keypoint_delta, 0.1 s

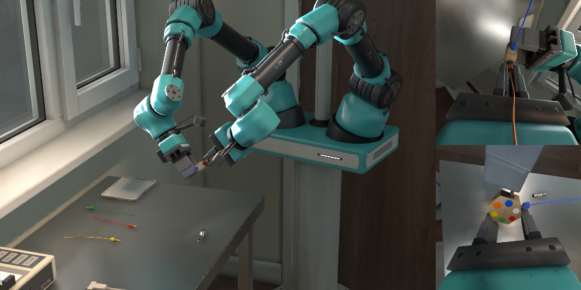R -88 714 1789, 53 77 -36, -17 -32 -93, 44. L -29 673 1781, -63 65 43, -56 -76 32, 8. Camera 1611, -1 34 94, 100 2 0

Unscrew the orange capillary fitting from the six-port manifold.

R500500500498497491502503509 L503496497506506498496494503
